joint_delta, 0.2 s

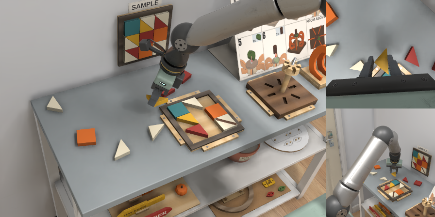R joints 0 40 30 96 -19 34 -9, 593 247 65, 19 22 -96, 70 -71 -3, 34. Torso joints 460. Camera -87 681 823, 58 -40 -70, -50 -86 8

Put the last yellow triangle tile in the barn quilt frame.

R555471515556514501464494
